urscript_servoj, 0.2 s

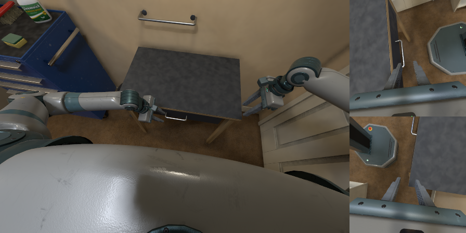R joints 54 63 -66 125 78 -83 -31, 460 -293 911, 0 18 -98, 100 0 -1, 49. L joints 39 51 -79 129 42 -61 -15, 408 131 784, 18 -40 -90, -98 1 -20, 38. Torso joints 770. Base. Camera 114 9 1472, 41 6 -91, 15 -99 0
servoj([0.9456, 1.1059, -1.1554, 2.1885, 1.3599, -1.4479, -0.5495]) # right
rq_move(157) # right
servoj([0.6757, 0.8973, -1.3818, 2.2589, 0.7287, -1.0594, -0.2608]) # left
rq_move(179) # left
set_torso([0.770])
set_base([0.000, 0.000, 0.0000])

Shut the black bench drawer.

servoj([0.7422, 0.9763, -1.3704, 2.3048, 0.8765, -1.1072, -0.2933]) # left
